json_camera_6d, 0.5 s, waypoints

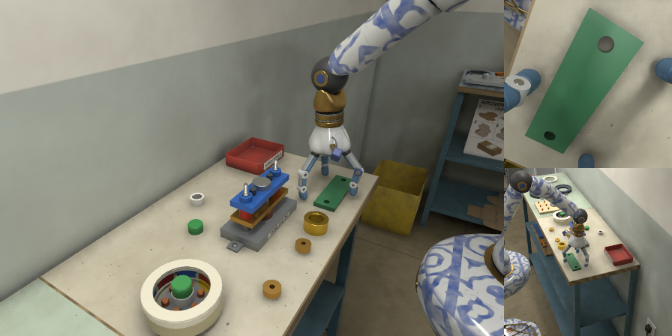R 178 40 799, 9 90 42, -84 -16 52, 116, tips 0 -55 147, 63 34 143, -63 34 144. Base. Camera 431, 0 -88 -47
{"arm": {"position": [0.178, 0.040, 0.799], "rotation": [-0.533, 0.401, -0.745, -0.842, -0.158, 0.517], "gripper": 0.116, "thumb": [0.000, -0.055, 0.147], "index": [0.063, 0.034, 0.143], "middle": [-0.063, 0.034, 0.144]}, "base": [0.000, 0.000, 0.000]}

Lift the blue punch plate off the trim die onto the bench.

{"arm": {"position": [0.178, 0.033, 0.795], "rotation": [-0.526, 0.409, -0.746, -0.846, -0.157, 0.510], "gripper": 0.093, "thumb": [0.000, -0.054, 0.147], "index": [0.046, 0.027, 0.147], "middle": [-0.047, 0.027, 0.147]}, "base": [0.001, 0.000, -0.001]}
